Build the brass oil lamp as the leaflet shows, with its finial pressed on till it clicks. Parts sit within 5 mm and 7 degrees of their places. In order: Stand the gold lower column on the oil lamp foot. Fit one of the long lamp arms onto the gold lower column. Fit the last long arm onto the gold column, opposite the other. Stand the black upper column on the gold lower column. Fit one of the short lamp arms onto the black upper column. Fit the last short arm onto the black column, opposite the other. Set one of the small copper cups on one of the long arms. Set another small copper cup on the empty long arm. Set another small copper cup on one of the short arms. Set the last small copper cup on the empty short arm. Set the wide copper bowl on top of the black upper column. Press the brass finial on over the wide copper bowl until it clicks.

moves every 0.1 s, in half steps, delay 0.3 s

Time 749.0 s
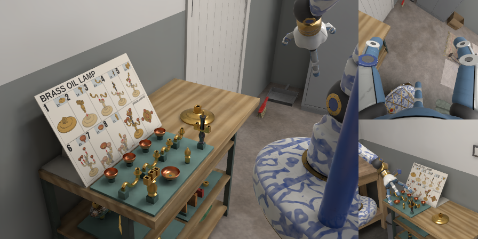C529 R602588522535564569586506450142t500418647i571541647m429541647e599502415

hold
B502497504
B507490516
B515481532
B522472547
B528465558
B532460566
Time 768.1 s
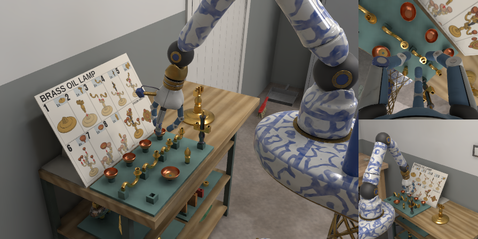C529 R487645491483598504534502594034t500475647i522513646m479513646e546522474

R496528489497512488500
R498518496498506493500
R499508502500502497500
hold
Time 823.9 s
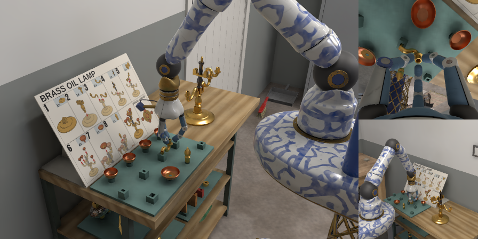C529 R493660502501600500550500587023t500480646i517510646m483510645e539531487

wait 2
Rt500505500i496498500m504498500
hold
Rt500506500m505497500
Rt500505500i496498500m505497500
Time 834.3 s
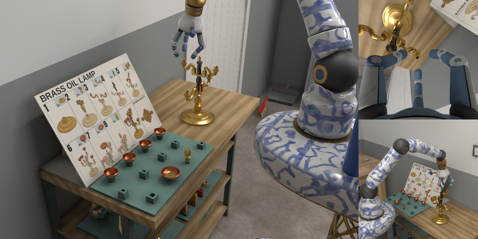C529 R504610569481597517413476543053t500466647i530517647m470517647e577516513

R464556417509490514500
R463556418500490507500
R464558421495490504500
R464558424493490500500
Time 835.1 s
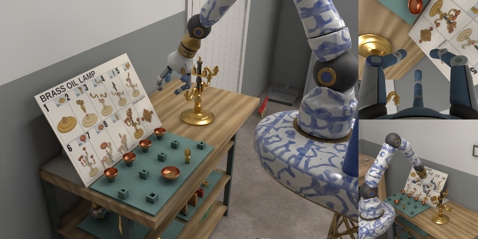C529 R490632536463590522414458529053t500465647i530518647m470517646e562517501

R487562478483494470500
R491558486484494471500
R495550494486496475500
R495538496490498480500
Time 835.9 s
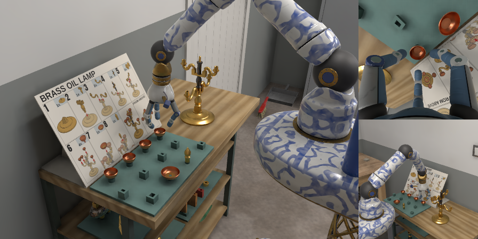C529 R484657523498600501403498526053t500465647i530518647m470517646e544540513

hold
hold
R500506500t500502500i498499500m501499500
R500514500t500505499i493496498m506497499e498510506
R500522500t500501500i498499500m501499500e495514506
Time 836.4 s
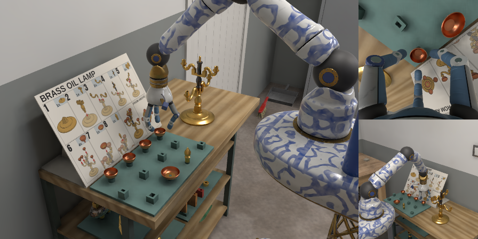C529 R484658523501600499403501525053t500465647i530518647m470517646e544541513

R500526500502500501500t500505499i493496498m506497499e492514504
R498522499t500499501i502501501m499501501
R500514500
hold
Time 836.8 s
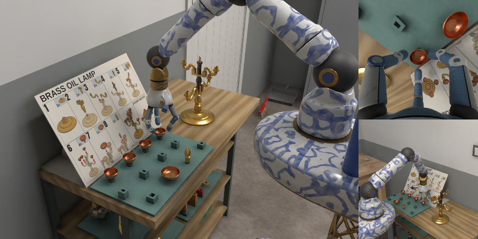C529 R484663523501600500403501525046t500469646i526515646m473515646e542544514

Rt500499500
R500500500
hold
Rt500504500i497498500m503498500
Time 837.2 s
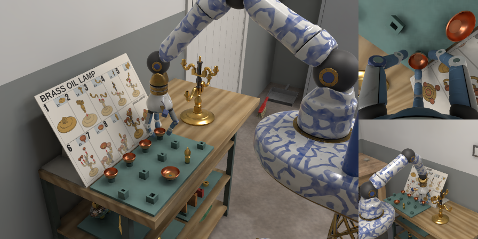C529 R484665523500600500403500525048t500468647i528516647m472516647e542545514

Rt500509500i492495500m508495500
Rt500505500i497498500m503498500
Rt500505498i493496498m507496498
Rt500508496i489494495m511494495
Rt500512495i485492493m515491493
R500498500t500511496i487492494
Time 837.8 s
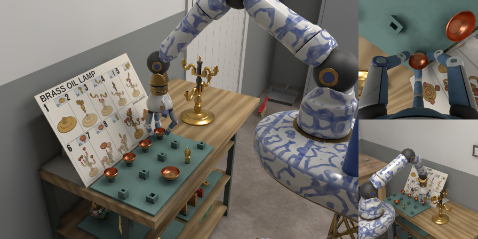C529 R484665523500600500403500525038t500473647i523514647m476514647e542545514

R500488500
R500474500
R503454500502500507500
R503436502507500515500i487493495
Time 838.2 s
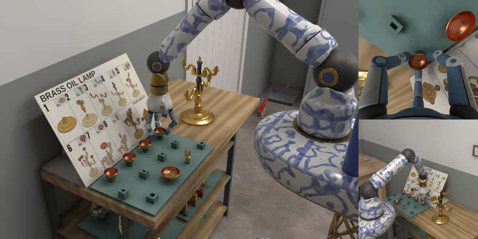C529 R484664523500600500403500525034t500475646i521512646m478513646e542544514

R504414505511500523500
R504400511514500528500
R507396520516500529500
R507400530516500529500
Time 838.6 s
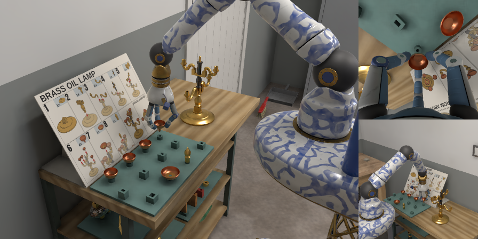C529 R484653524493600504404492525034t500475646i522512646m478513646e549532511

R508406546517500525500
R513416559517502520500
R517430575517502515500
R520442584514502511500
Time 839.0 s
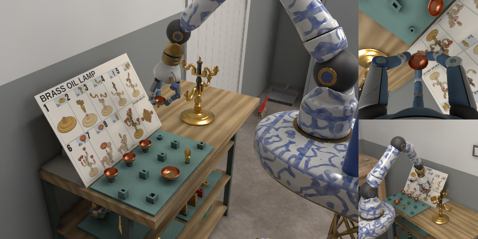C529 R485631529471595515408468523034t500475646i521512646m478513646e564517503

R524450592512502504500
R531456593510502497500
R540458591508502493500
R547458584508502493500
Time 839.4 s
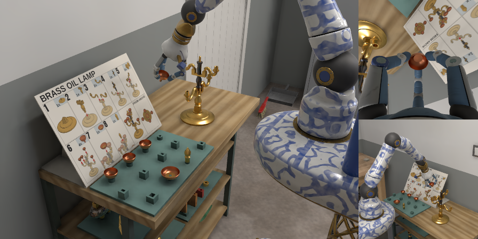C529 R488616546462589526412457520034t500475646i521512646m478513646e573513503

R559456578508502493500
R567456571508504493500t500510497m513491495e540494507
R574460565503504490500e540496510
R581464559495502486500e533498512
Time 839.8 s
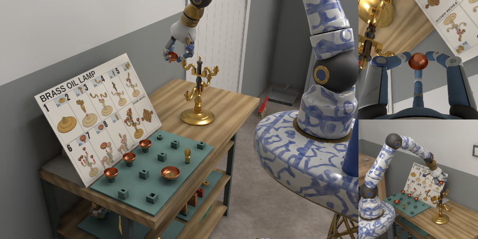C529 R497607566466589531411459518034t500475646i521512646m478513646e580512507

R582478553489502482500e525504521
R579496548484502481500
R568528540481500481500
R553556532477500483500
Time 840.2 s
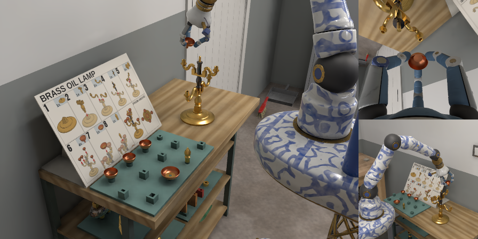C529 R514599579474591531408467520034t500475646i521512646m478512646e587512510

R538580523475500484500
R524592515472500484500
R511584508473500485500
R504566505478500489500
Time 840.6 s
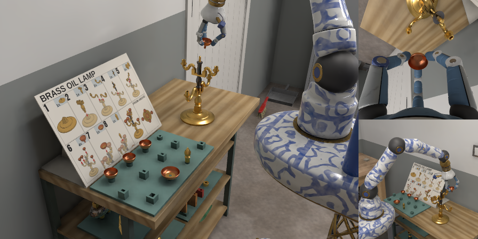C529 R528607587487598517404483524034t500475646i521512646m478512647e587520522

R502544504486500492500
R500528500491500496500
hold
R500502500
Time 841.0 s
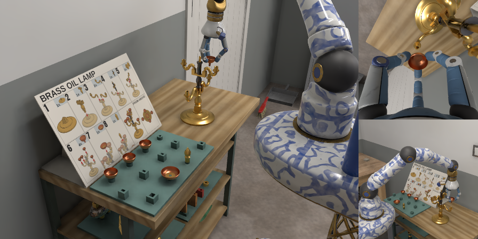C529 R531623588496600498403497526034t500475646i521512646m478512647e583532533

hold
hold
R500502500502502501500
R500504500504502501500
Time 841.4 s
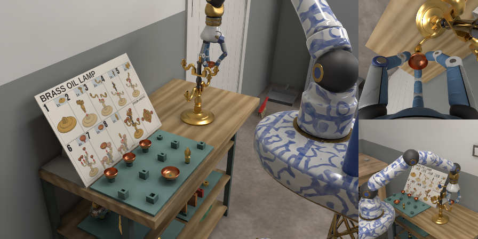C529 R531626588498600496403499526034t500475646i521512646m478512647e582533534

R501506498504502501500
R501508498503502502500
R500506500503502502500
R500506500i488494495m513491493
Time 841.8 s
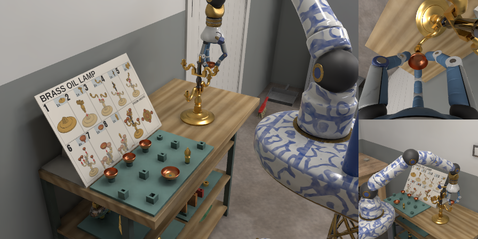C529 R531627588497600498404498527034t500475646i521512646m478512647e582532533

R500508500502500501500
R500510500
R500510500
R500510500
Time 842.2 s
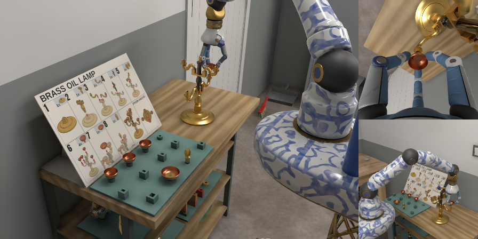C529 R531629588496600500404496527034t500475646i521512646m478512646e583532533

R500510500
R501510498
R501508498
R500506500
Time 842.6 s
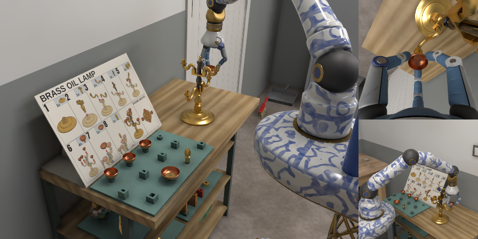C529 R531631588496600500404496527034t500475646i521512646m478512646e582533534

R500506500
R500506500
R500504500
hold
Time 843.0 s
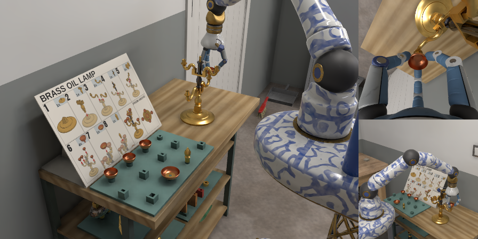C529 R531633588495600500404496527034t500475646i521512646m478512646e582533534

Rt500511496i489493495m513491494
hold
hold
hold
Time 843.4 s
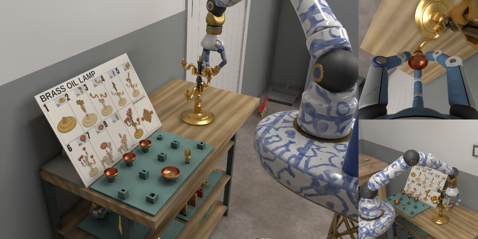C529 R531633588496600500404496527034t500475646i521512646m478512646e582534534

Rt500508497i492495497m509494496
Rt500502499i498499499m503498499
Rt500499500i501500500m499500500
Rt500499500i501501500m499501500
Rt500498500i502501500m499501500
R500498500t500498500i502501500m498501500
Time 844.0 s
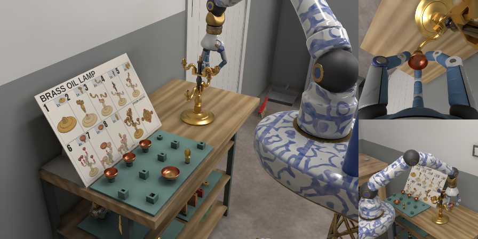C529 R531633588496600500404496527036t500474646i522512646m477512646e582533534

R501488498t500494500i506503500m495503500
R501470498503502500500t500494500i506504500m494503500
R500442497512502504500t500495500m496503500
R499418494520500510500i503502500
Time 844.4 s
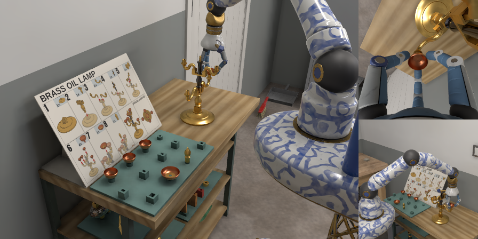C529 R531633588496600500404496527041t500471647i524513646m475514646e582533534

R498400489525500513500m499501500
R492394484528500513500e531432424
R483400473527500515500
R475412459522498514500
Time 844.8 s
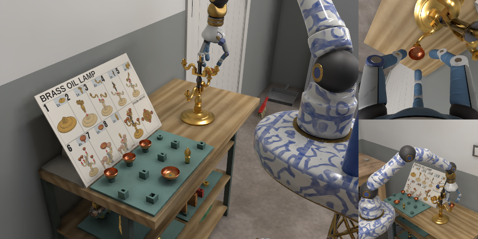C529 R530619588491599510405488527053t500465647i530517646m470517646e586521523

R466442445517498515500
R456476435512498514500
R449512428508498513500
R445538420503498512500
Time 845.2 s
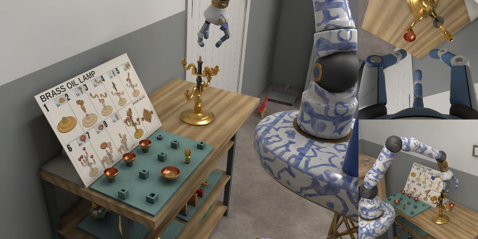C529 R526599581480594529406473523053t500465647i530517646m470517646e591510506

R445552420499498512500
R447556421494496508500
R445558422491496506500
R445560422491498506500
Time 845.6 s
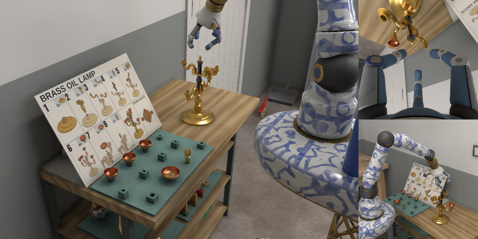C529 R515603565471590533409463521054t500465647i530517646m470517646e588507499

R445560422491498506500
R445558422492496504500
R447558424490496503500
R445558422488498499500
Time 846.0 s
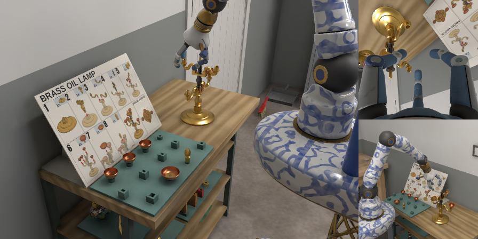C529 R502617546466590527411460521054t500465647i530517646m470517646e579509500

R445558422485498494500
R445558422484496488500
R446560425483498483500
R446562425484498478500e426560523
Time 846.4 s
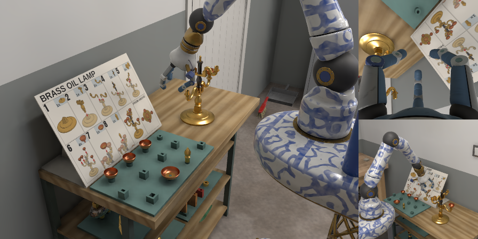C529 R490630529467593518410463523054t500465647i530517646m470517646e566514500

R448566429485498474500
R452570437486500472500
R462568450489500474500
R475560467493500480500
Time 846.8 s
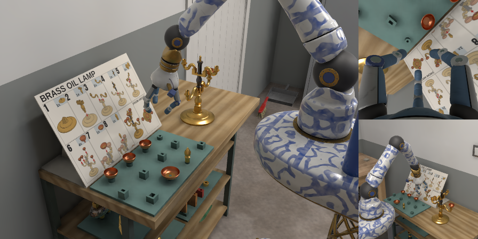C529 R479644512483598507405482525054t500465647i530517646m470517646e550527504

R487544483495500486500
R495528494497500490500
R500514497
hold
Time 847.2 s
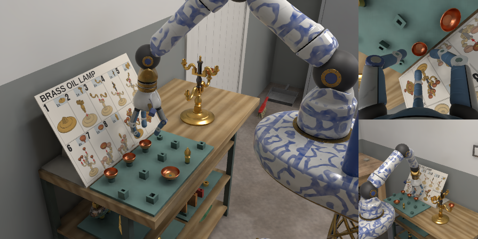C529 R474657504499600501403499526054t500465647i530517646m470517646e537542504

hold
hold
hold
R499504502t500502500i498499500m502499500
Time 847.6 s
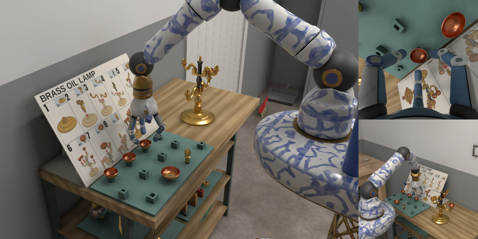C529 R474658504501600500403501526054t500465647i530517646m470517646e536544504

R499512502t500503499i496498499m504498499
R499522502499498502500t500502500i499499500m501499500
R499526502t500503499i497498499m504498499
R500522500t500507499i492496498m508495498
R500514500t500500501i500500501m500500501
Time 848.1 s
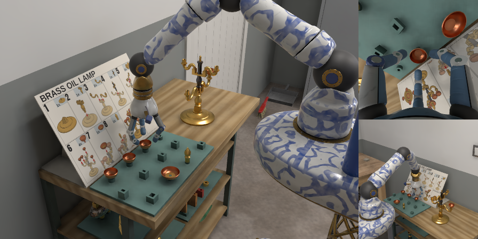C529 R473660504501600500403501526049t500467646i528516646m472516646e535545504

Rm497502501
Rt500496501
hold
R501500498i501501500
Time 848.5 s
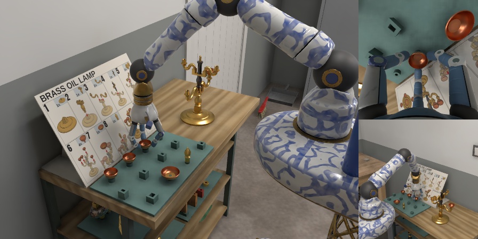C529 R473664504500600500403500525044t500469647i526515646m474515646e534547505

hold
hold
Rt500506500i495497500m504498500
Rt500512500i490494500m509495500
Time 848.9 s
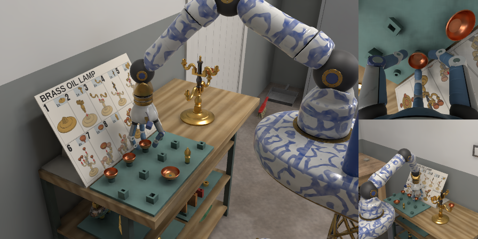C529 R473665504500600500403500525049t500467647i528516647m472516646e534547505

Rt500512500i490494500m510494500
Rt500503499i496498499m504498499
Rt500505496i493496495m507496496
Rt500510495i487493493m512493494
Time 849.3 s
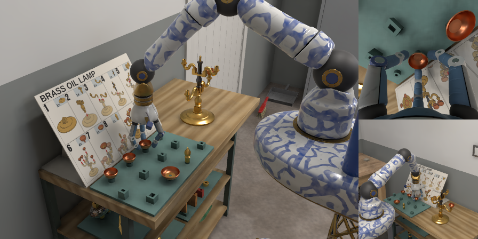C529 R473664504500600500403500525037t500474647i523513647m476514647e534547505

R500494500t500509496i489494495m510494495
R500482500t500507498i492495497m508495497
R502472501500500503500
R502468501502500507500
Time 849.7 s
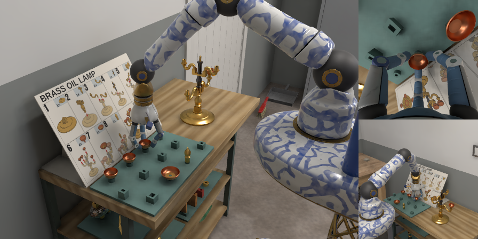C529 R473665504500600500403500525035t500475646i521513646m478513646e534547505

R505462504505500516500t500507497
R510456510508500526500
R520452517511500533500
R525452526512500534500
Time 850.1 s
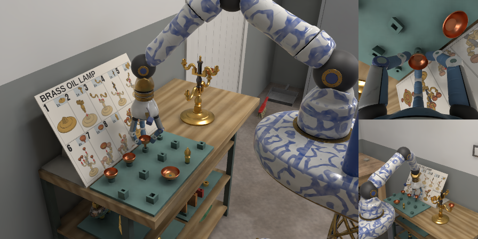C529 R473659504496600501403496525035t500475646i522512646m477513646e538540503

R536452536512502534500
R546452549515502531500
R553452559515502523500
R557452567511502508500
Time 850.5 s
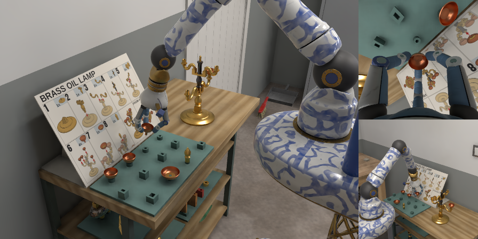C529 R478647510469595510408468524035t500475646i522512646m477513646e549525498

R561450572509502494500
R560450577505502486500t500508497i491495496m509494496
R557454572500502480500t500509497i490494496m510493496
R549458566493504472500t500510497i488493495m512492495
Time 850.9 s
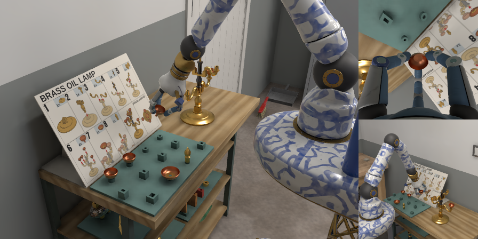C529 R488638523461590518412457522035t500475646i522512646m477513646e562515496

R542464558485502467500t500510496
R535470551481500466500
R531478545481500469500
R526486536483500475500e498528543
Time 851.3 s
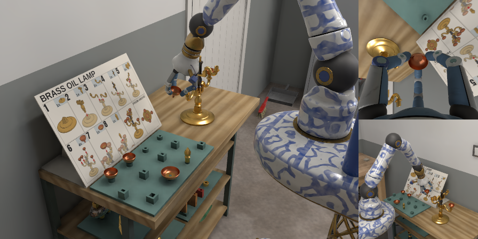C529 R500628537476596517407473524034t500475646i521512646m478513646e573515507

R518496526487500481500
R511506516492502487500
R502508507t500508497i491494496m509493495
R500504500498500499500t500506498i493496497m507494497
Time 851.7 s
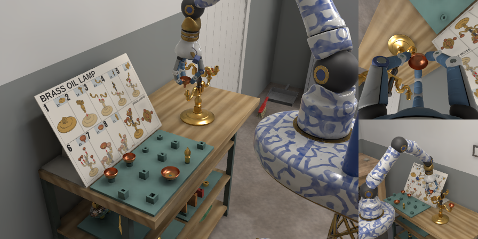C529 R507624546496600504403495525034t500475646i521512646m478513646e573520516

hold
R500500500
Rm508495497
R500500500
